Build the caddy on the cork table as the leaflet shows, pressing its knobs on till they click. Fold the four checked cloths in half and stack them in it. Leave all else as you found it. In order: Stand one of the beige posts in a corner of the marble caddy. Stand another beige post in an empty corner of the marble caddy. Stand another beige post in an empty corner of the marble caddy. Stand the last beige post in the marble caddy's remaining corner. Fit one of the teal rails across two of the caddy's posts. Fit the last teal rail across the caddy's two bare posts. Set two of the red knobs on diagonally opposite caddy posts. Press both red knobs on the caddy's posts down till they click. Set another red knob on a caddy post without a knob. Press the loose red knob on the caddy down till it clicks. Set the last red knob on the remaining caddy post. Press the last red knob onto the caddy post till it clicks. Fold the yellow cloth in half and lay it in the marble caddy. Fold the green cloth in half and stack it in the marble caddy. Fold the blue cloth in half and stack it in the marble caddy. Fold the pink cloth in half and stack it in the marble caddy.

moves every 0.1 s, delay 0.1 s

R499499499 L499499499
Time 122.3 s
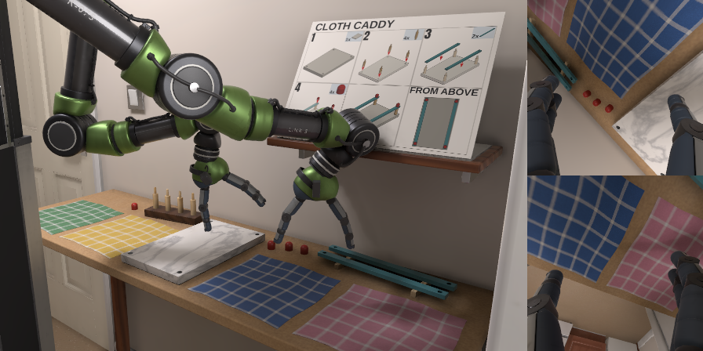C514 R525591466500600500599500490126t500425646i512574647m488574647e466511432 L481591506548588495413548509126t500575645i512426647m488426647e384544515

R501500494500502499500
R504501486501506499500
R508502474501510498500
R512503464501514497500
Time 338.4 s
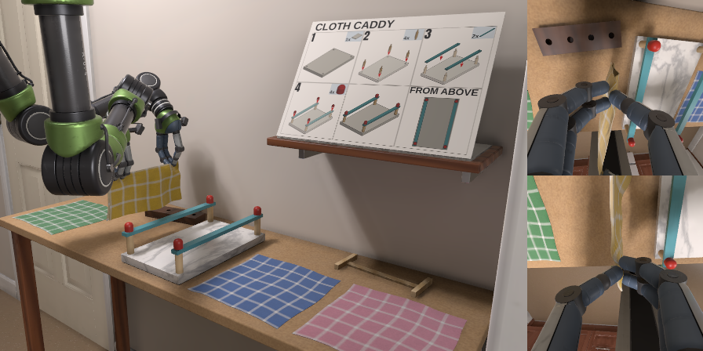C514 R401575541490599507579512441000t500500642i512513646m488515645e416549444 L432575579511599492579486441000t500501644i512485645m488488647e353541533

hold
hold
R499499499 L500499499
hold
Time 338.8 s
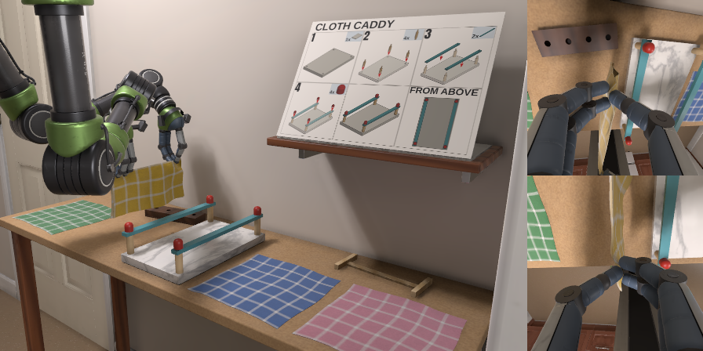C514 R403573541491599507580512441000t500500642i512513646m488515645e416549445 L434573578511599492579486441000t500501644i512485645m488488647e355540534

hold
hold
hold
hold
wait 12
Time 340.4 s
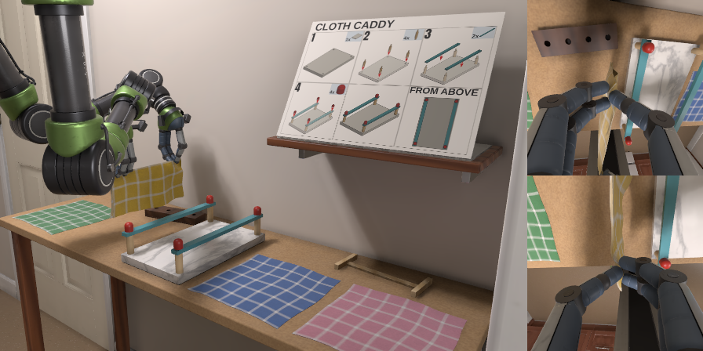C514 R402573541491599507579512440000t500500642i512513646m488515645e416549445 L434573578511599492579486441000t500501644i512485645m488488647e355540534

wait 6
R502499497 L502499498
R504499495 L505499496
R507499494 L508499494
R509500492 L510499492
R511500491 L511499491
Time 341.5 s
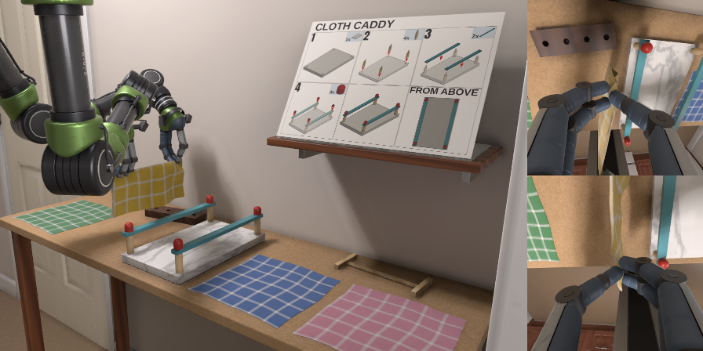C514 R404573540491599507579512440000t500500642i512513646m488515645e416549444 L435573578511599492579486441000t500501644i512485645m488488647e355540534

R513499489 L513498490501500501500
R515499488499500499500 L516498488
R517498487 L519498486
R521499485 L521498485
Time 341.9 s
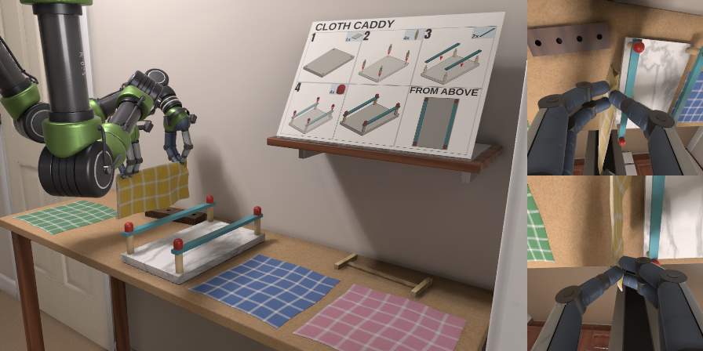C514 R408573537491599507579512440000t500500642i512513646m488515645e416549442 L440573575510599492579487440000t500501644i512485645m488488647e357540533

R523499483499500499500 L524498483501500501500
R525499481 L525498482
R525498481499500498500 L527497481
R525499481498500498500 L526498481501500501500
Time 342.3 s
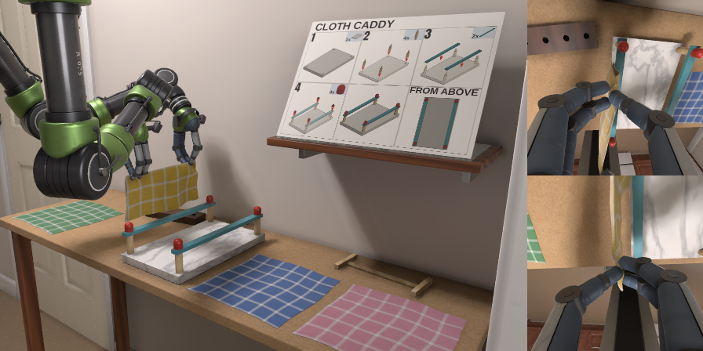C514 R416572532492599506580510440000t500500642i512513646m488515645e415549439 L447572569509599493579489440000t500501644i512485645m488488647e361538533

R524501481498500497500 L525501481
R522507483498500496500 L522506483502500501500
R517514486497500496500 L518513485502499501500
R510521491497500496500 L511519491502500501500
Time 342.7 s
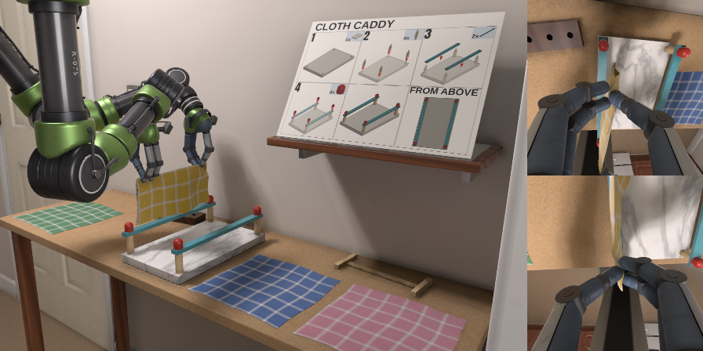C514 R424573526494600505580507440000t500500642i512513646m488515645e414549436 L456573563508600494580490440000t500501644i512485645m488488647e366536532

R503524495497500496500 L505523495501500501500
R499524499 L499523500501500501500
R496522501498500498500 L497522502
R495519502499500498500 L496518502
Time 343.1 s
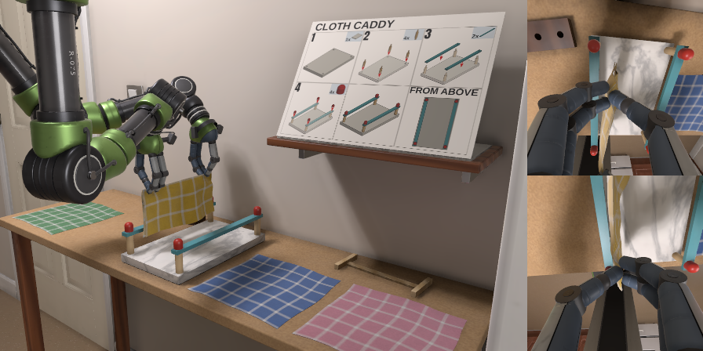C514 R427580524498600501580502440000t500500642i512513646m488515645e414548434 L459580561506600495580493440000t500501644i512485645m488488647e368536530

R495516502 L496516502
R496513502 L496512502
R496511501 L497510502
R497507501 L497506501
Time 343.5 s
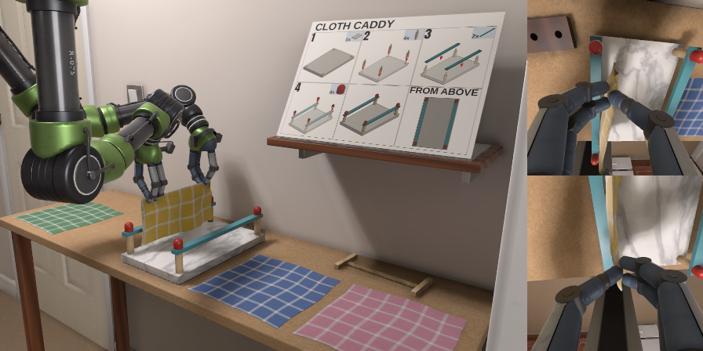C514 R426586524500600500580500440000t500500642i512513646m488515645e414548433 L458586562506600496580493440000t500501644i512485645m488488647e367537530

L498503500
hold
hold
hold
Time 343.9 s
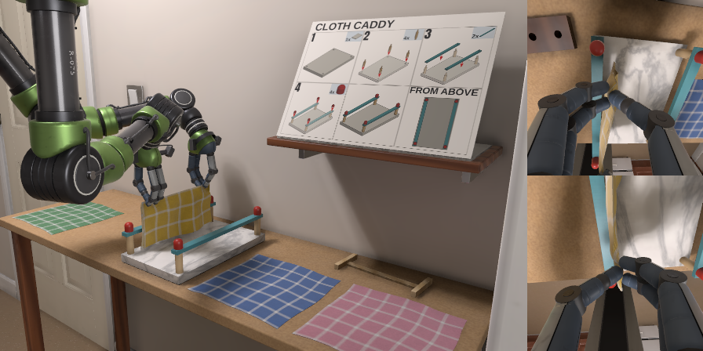C514 R425588525500600500580500440000t500500642i512513646m488515645e414548433 L457587562506600496580493440000t500501644i512485645m488488647e366537530

hold
hold
hold
hold
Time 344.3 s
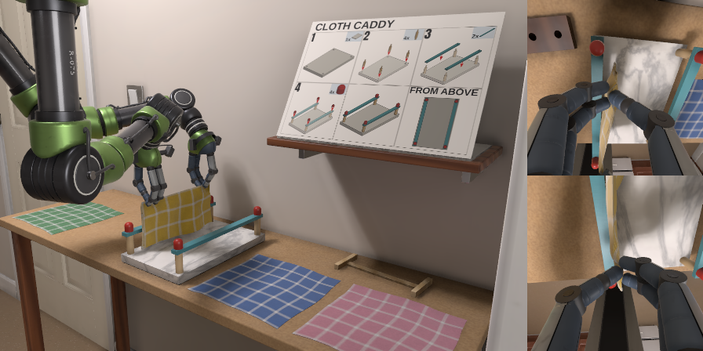C514 R425588525500600500580501440000t500500642i512513646m488515645e414548433 L457587562506600496580493440000t500501644i512485645m488488647e366537530

hold
R500502498499500499500 L500502499
R501504498 L501504498499500499500
R502507497499500498500 L503507497
R503508496499500498500 L504508497499500498500
R505510494498500498500 L506509495499500498500
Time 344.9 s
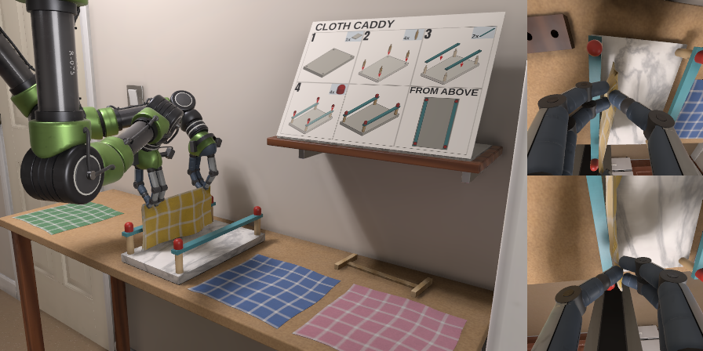C514 R426590524501600499580499440000t500500642i512513646m488515645e414548433 L458589562506600495580492440000t500501644i512485645m488488647e366537530

R507511493 L507510493499500497500
R509512491498500498500 L509511492498500497500
R511513490 L511513491498500496500
R512514490498500497500 L512513490497500496500
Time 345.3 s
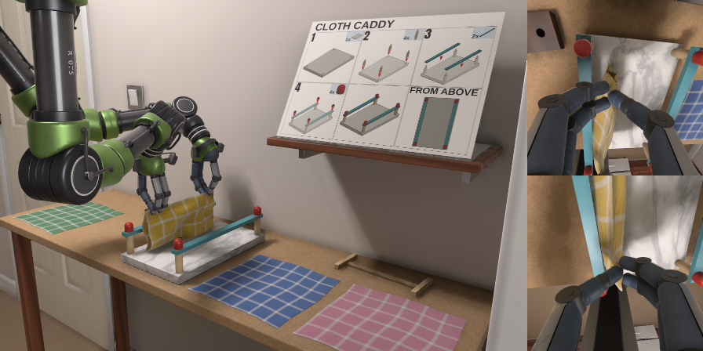C514 R429593522503600497580496440000t500500642i512513646m488515645e413548432 L461593560509599493580489440000t500501644i512485645m488488647e367537530

R512514489498500497500 L513514490497500496500
R512514489498500497500 L513514490497500495500
R512514489498500497500 L512514490497500495500
R512515490498500497500 L512513490497500495500
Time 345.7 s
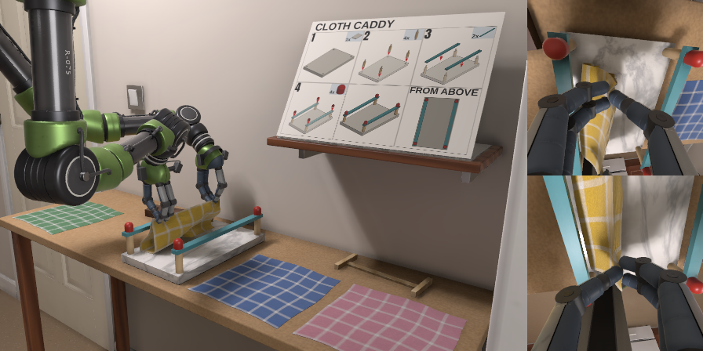C514 R433598519506600495580492440000t500500642i512513646m488515645e412548431 L465598556514599490579483441000t500501644i512485645m488488647e369536530

R512515490498500496500 L512513490497500495500
R512515490498500496500 L512514490496500495500
R512515490498500496500 L511515491496500495500
R512516489498500497500 L511515491496500494500
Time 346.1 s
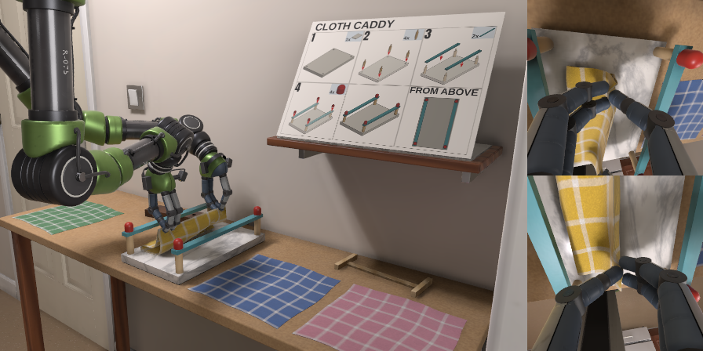C514 R438603516510599493579488440000t500501642i512513646m488515645e411548430 L470603553519597486578476442000t500501644i512485645m488488647e371534530

R512516490498500497500 L511515491497499494500
R511516490497500497500 L511515491497500495500
R511515490497500496500 L511514491497500495500
R510513491 L510512492497500495500
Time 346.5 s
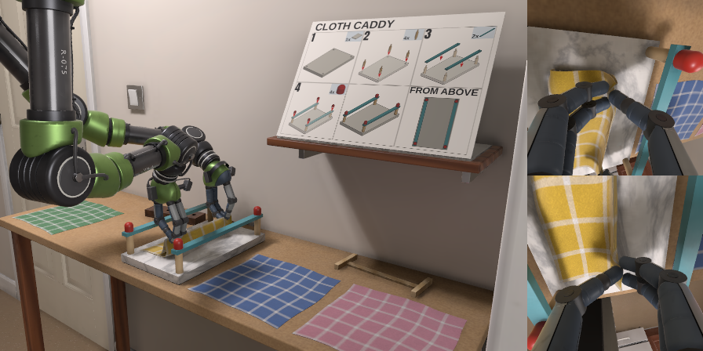C514 R442609512513599490579484441000t500500642i512513646m488515645e411548430 L474608550524595482576470443000t500501644i512485645m488488647e374532531

R509512492498500497500 L508511492497500496500
R507510493498500497500 L507509494498500497500
R506509494 L506508495499500498500
R505507495499500498500 L505507496499499498500
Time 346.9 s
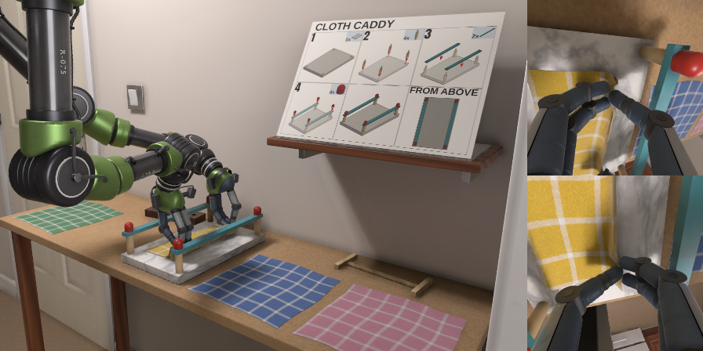C514 R445613510516598488578480441000t500500642i512513646m488515645e410548430 L477612548528594479575465444000t500501644i512485645m488488647e378529533

R504506496499500498500 L504505496
R502503497
L501500498500500499500
hold
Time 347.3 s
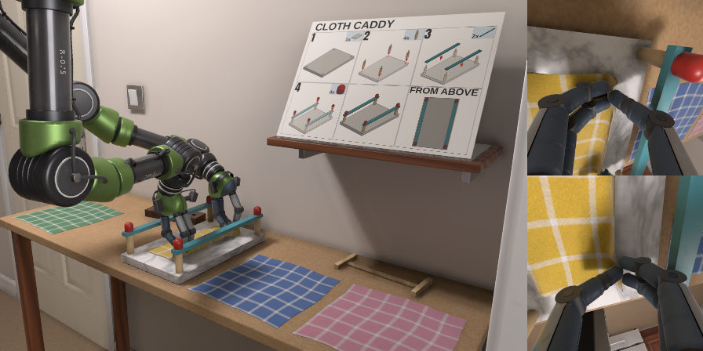C514 R447615509518598487578478441000t500500642i512513646m488515645e410548430 L479614547530593478575463445000t500501644i512485645m488488647e381527534

R499500499
L499499500
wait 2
Rt500508496i500490497m500493498 Lt500490494i500505499m500514495
Rt500498499i500495498m500496499 Lt500500498i500503500m500507497
Rt500487502i500501500m500500501 Lt500512501i500501501m500499499
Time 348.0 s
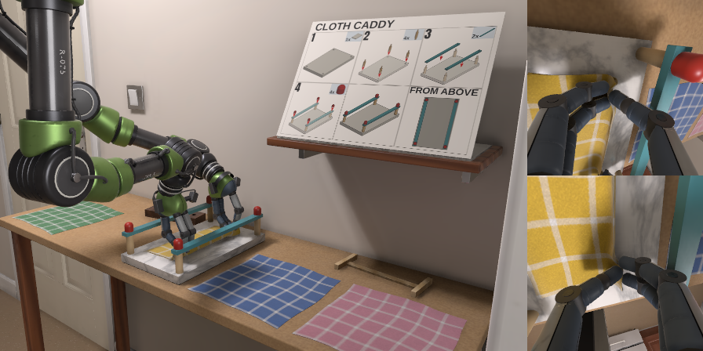C514 R447615509518597487578478442000t500500643i512513646m488515645e410548430 L479614547530593478574463445000t500501644i512485645m488488647e381526534

Rt500484503i500503501m500501502 Lt500515502i500500502m500496500
Rt500484503i500504501 Lt500515502i500499502
Rt500492502m500501501 Lt500508501i500499501
Rt500497500 Lt500503500
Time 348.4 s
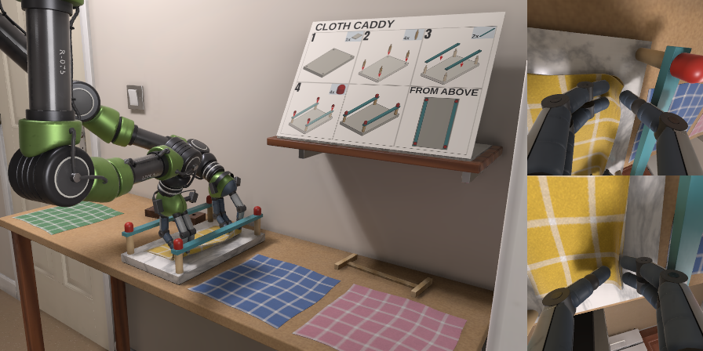C514 R447615508518597487578478442014t500484645i512515647m488515647e410548430 L479614547530593478574463445014t500516645i512485647m488485647e381526534

hold
Rt500501500 Lt500499500
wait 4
R498500500 L498499499
hold
hold
hold
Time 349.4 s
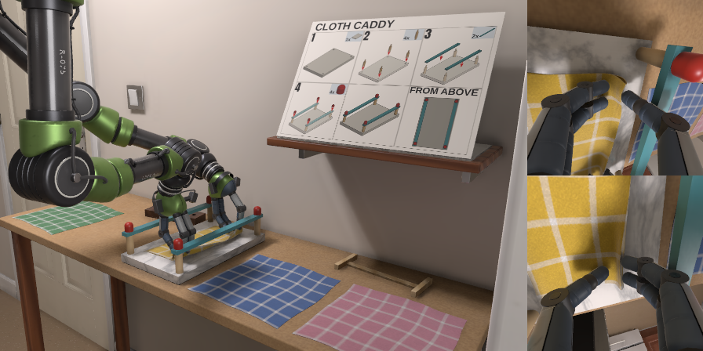C514 R447615509518597487578478442015t500484646i512516647m488515647e410548430 L479614547530593478574463445015t500517645i512484647m488485647e381527534

R499495500 L498494500
R499490499 L498490500
R500485499 L498485500
R500482499 L498482500
R499479499 L497479500
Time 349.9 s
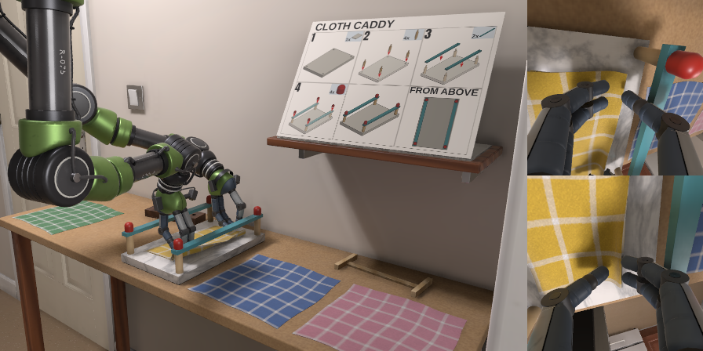C514 R447613509518597487578478441015t500484646i512516647m488515647e410548429 L479611547530593478574463445015t500516645i512484647m488485647e379529533

R498476500501500502500 L496475501501500502500
R496472500503499504500 L493472501503500504500
R494468501505500507500 L491469502504500506500
R493467501506500508500 L488469502506500507500
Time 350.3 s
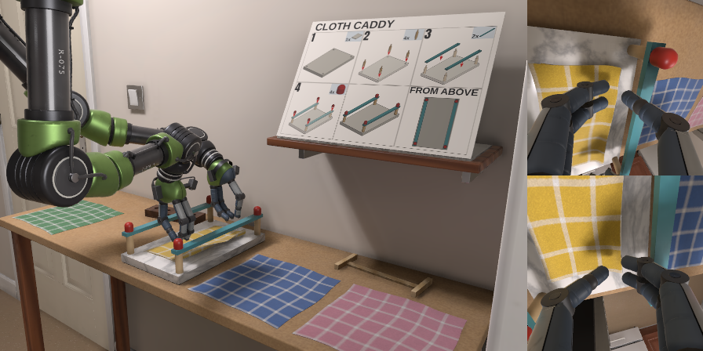C514 R446605509516598488579480441015t500484646i512516647m488515647e410548429 L478604547528594479575465444015t500516645i512484647m488485647e375532531

R492468501506500509500 L488469503506500508500
R493471501506500508500 L488472502506500508500
R493474501505500507500 L490475503505500507500
R494478501504500506500 L491479502504500506500
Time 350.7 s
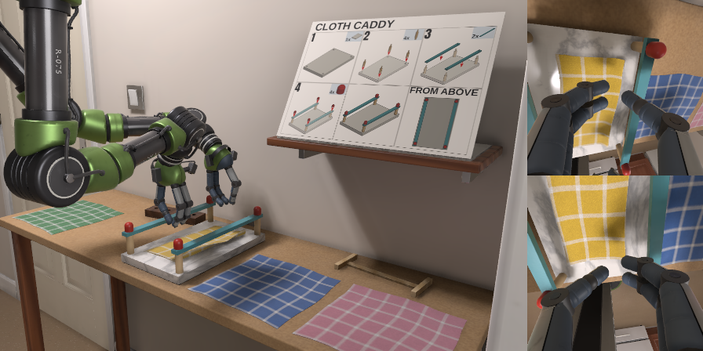C514 R444595509507600495580492440015t500484646i512516647m488515647e409548429 L474594548521597485578475442015t500516645i512484647m488484647e372535528

R495482501503500505500 L493483502503500505500
L495489501
R498494500501500502500 L497494501501500502500
hold
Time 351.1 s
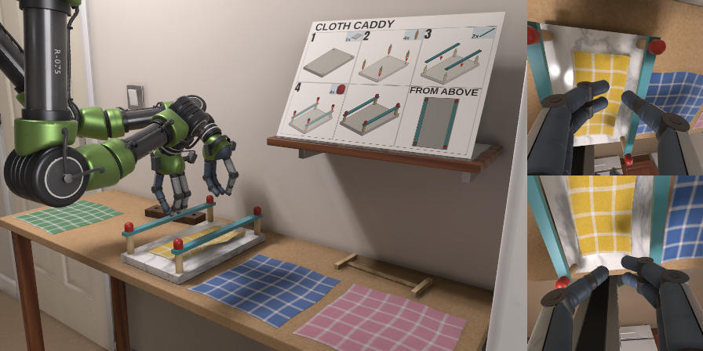C514 R443589510501600499580499440015t500484646i512516647m488515647e408548429 L472588549515598489579482441015t500516645i512484647m488484647e371535528

hold
L499499499
hold
B499503500
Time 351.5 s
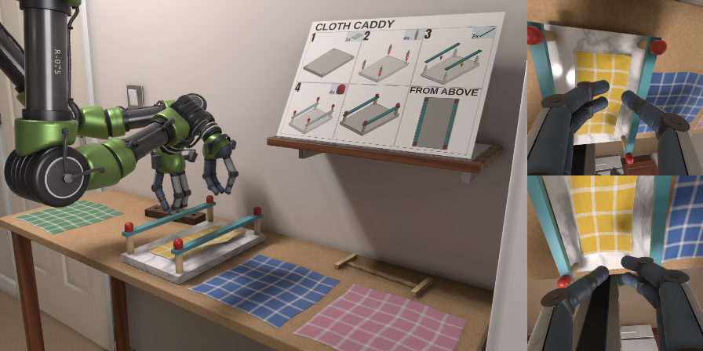C514 R443588510500600500580500440015t500484646i512516647m488515647e408548430 L471588549514598490579483441015t500516645i512484647m488484647e372535528

B498511500
B496522500
B493534500
R494498502500500499500 B490545501
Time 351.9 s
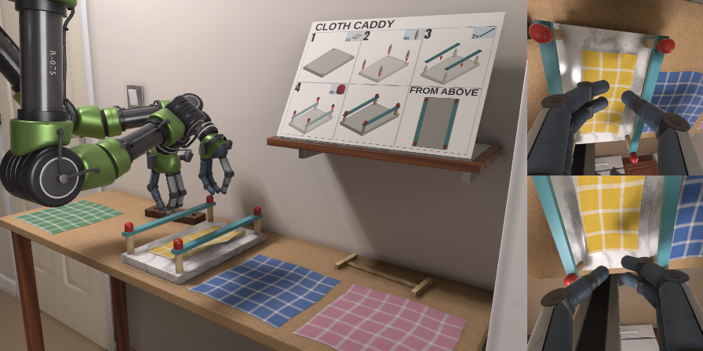C514 R438588512499600500580501440015t500484646i512516647m488515647e404548432 L467588551513599490579483441015t500516645i512484647m488484647e367535530

B489554501
B488560501
R499500500 B487563501
B486564501
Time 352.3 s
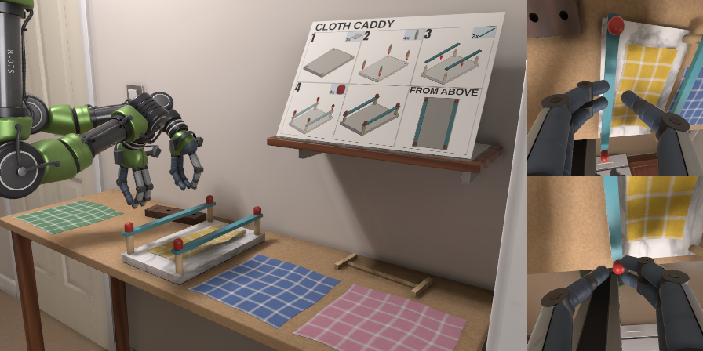C514 R414588523500600500580500441015t500484646i512516647m488515647e384548441 L443588563514598490579483442015t500516645i512484647m488484647e347535539

B487564501
B487560501
B489554501
B490547501
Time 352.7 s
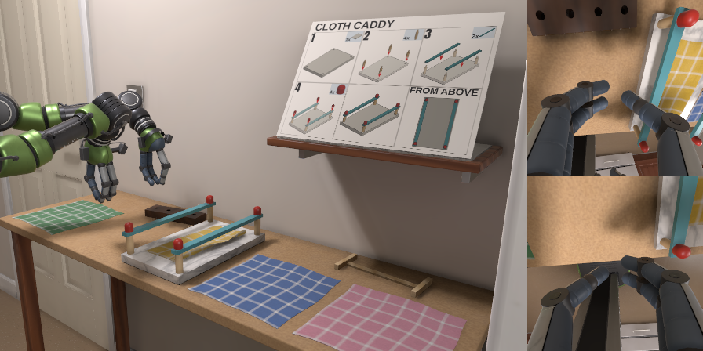C514 R389588535500600500581500441015t500484646i512516647m488515647e359548453 L418588574514598490579482442015t500516645i512484647m488484647e322535551

B492538501
B494526500
B497514500
hold
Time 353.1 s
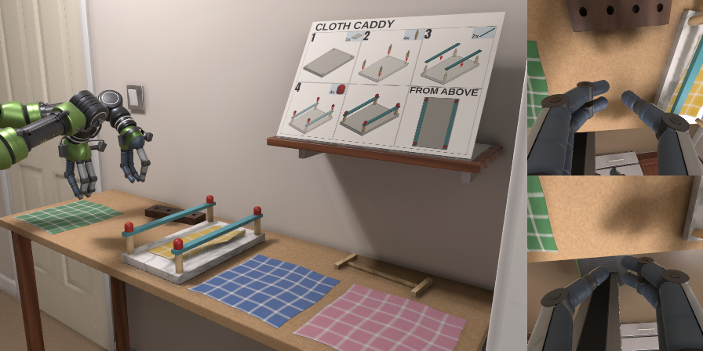C514 R375588541501600500581499441015t500484646i512516647m488515647e343548460 L404588581514598489579482442015t500516645i512484647m488484647e306535558

hold
hold
hold
hold
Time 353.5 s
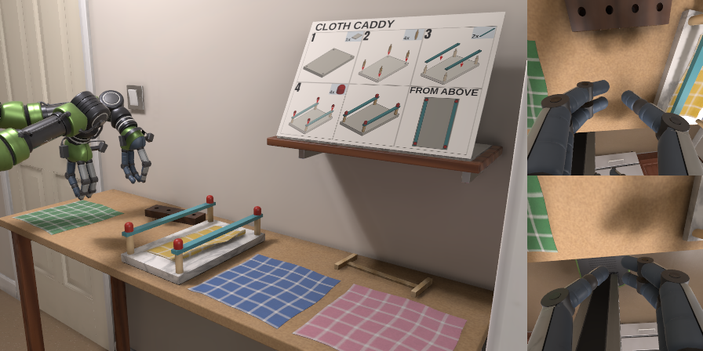C514 R377588541500600500581500441015t500484646i512516647m488515647e342548460 L405588580514599490580483442015t500516645i512484647m488484647e305535558

hold
hold
hold
hold
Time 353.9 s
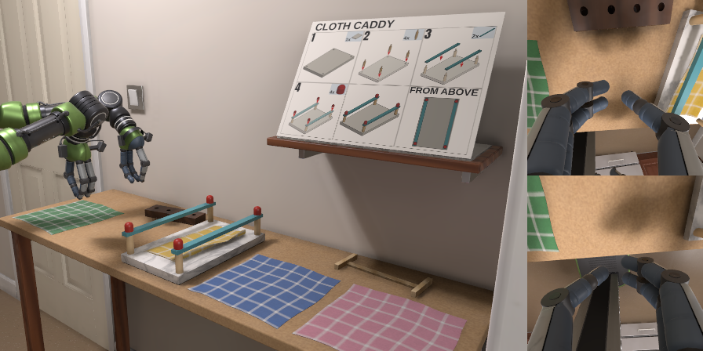C514 R376588541500600500581500441015t500484646i512516647m488515647e342548460 L404588581514598490580483442015t500516645i512484647m488484647e305535558

R495500503t500496500i500503500m500504500 L495500503t500504500i500496500m500496500
R489501508t500489500i500510500m500511500 L489501508t500511500i500489500m500489500
R482502514i500510500 L483502514i500490500
R478503517501500501500 L480503517501500501500
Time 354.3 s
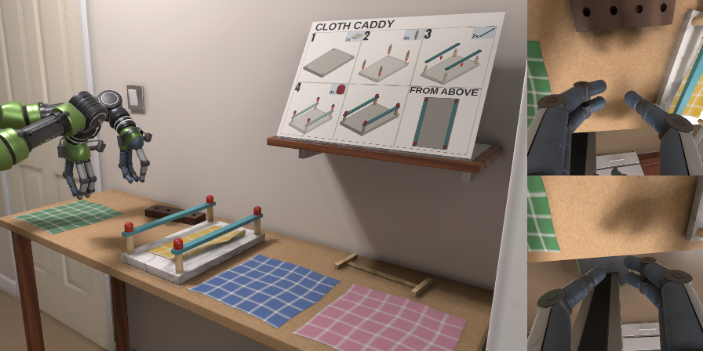C514 R374588543500600500581500441026t500477646i512521647m488521647e343548460 L403588582514599490580483442027t500523646i512479647m488479647e304535559

R475504521 L476504520
R472504523 L473504523
R467505528501500501500 L468505528501500501500
R462506532 L464506532501501502500
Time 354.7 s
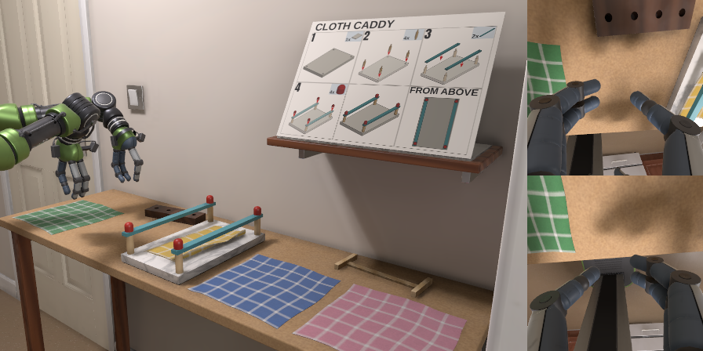C514 R366590550499600500581501441036t500473646i512526647m488526647e345548461 L395590589513599490580484442037t500527646i512474647m488474647e300537560

R457507536501500501500 L459507536
R454507539502500502500 L456508539502501502500
R452507541 L454509540502500502500
R451508541502501502500 L454509541502500502500
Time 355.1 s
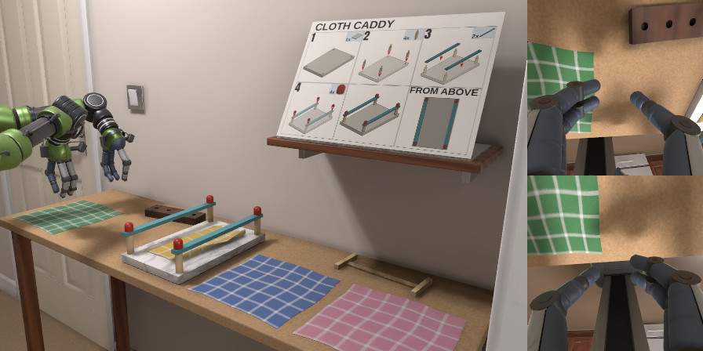C514 R352592562498600501581502441037t500473646i512526647m488526647e349548466 L382592601511599492579486441037t500527645i512474647m488474647e294539562

R452511541 L455511540502500503500
R454514539 L456514538502500503500
R460521533 L462521533502500504500
R467526527 L468527527503500504500
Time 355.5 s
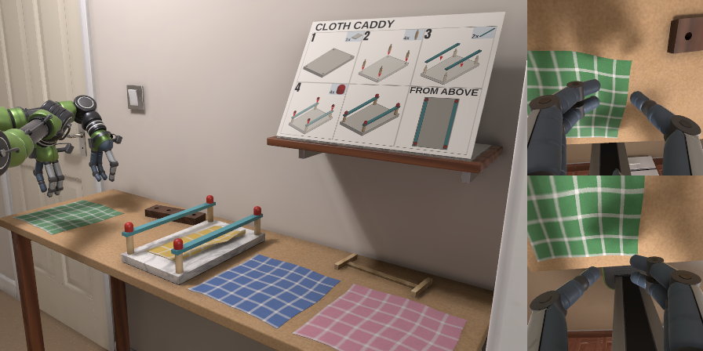C514 R337596576497600502580503440037t500473646i512526647m488526647e350548477 L367596615509599494580489441037t500527645i512474647m488474647e289540565

R475530520500500499500 L476529520503500504500
R481530516 L482529515503500504500
R486527512500500499500 L486526511503500504500
R488523509500500499500 L489523508503500503500
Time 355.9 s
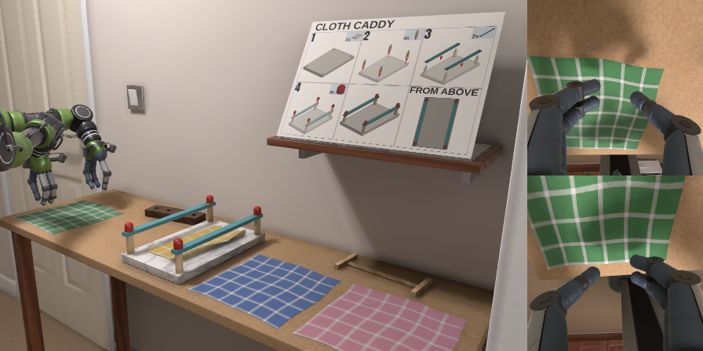C514 R328606583498600501580502440037t500473646i512526647m488526647e349548485 L359606622504600496580494440037t500527645i512474647m488474647e288539568

R491519507500500499500 L491520507503500503500
R492517505499500499500 L492517505
R493514505 L494514505502500502500
R494512504 L495511503
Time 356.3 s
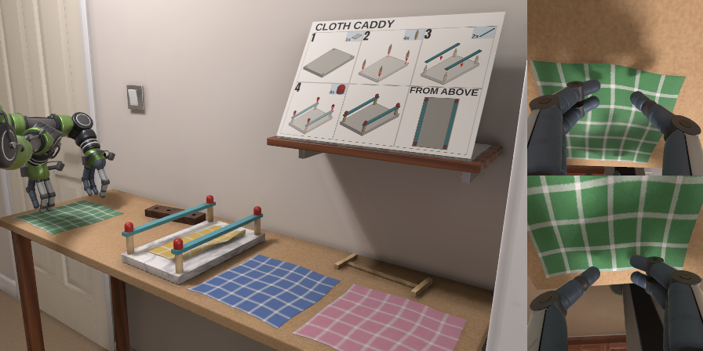C514 R325613586500600500580500440037t500473646i512526647m488526647e348547489 L356613625501600499580498440037t500527645i512474647m488474647e288538570

L496507502
hold
hold
R500500499
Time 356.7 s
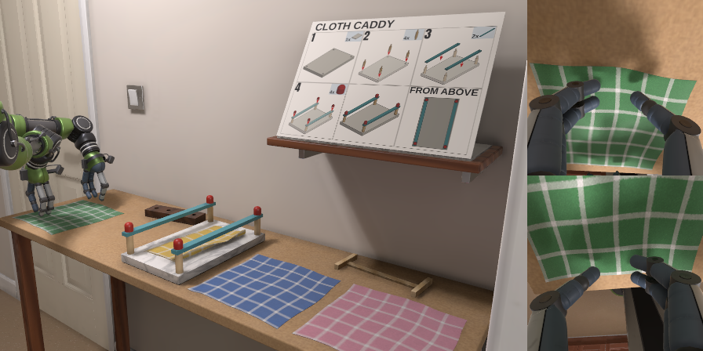C514 R324615587500600500580500440037t500473646i512526647m488526647e348546491 L355616626500600500580500440037t500527645i512474647m488474647e288538571

hold
R500500499
R500502499 L500502499
R500507499 L500507499
R500511499 L500511499
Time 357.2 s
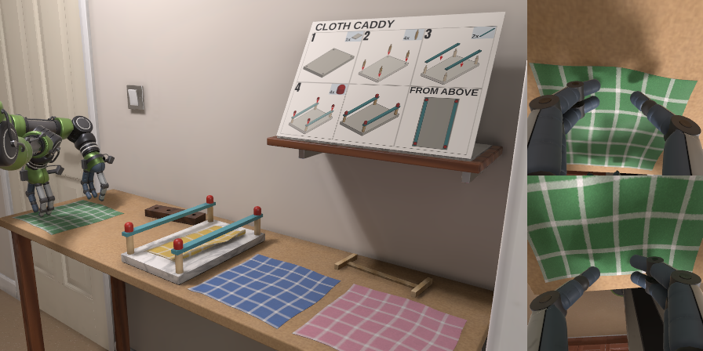C514 R324616587500600500580500440037t500473646i512526647m488526647e348546491 L355616626500600500580500440037t500527645i512474647m488474647e288538571

R500513499 L500512499
R500512499 L500511499
R500510499 L500509499
R500508499 L500508499
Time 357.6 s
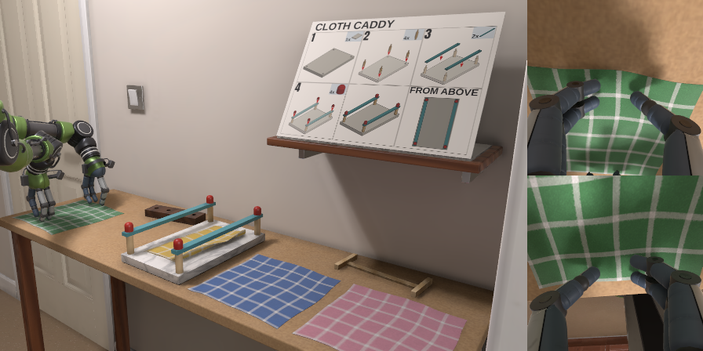C514 R324620587500600500580500440037t500473646i512526647m488526647e348546492 L355620626500600500580500440037t500527645i512474647m488474647e289537572

R500507498 L500507499
R500506498 L500506498
R500505499 L500505498
hold
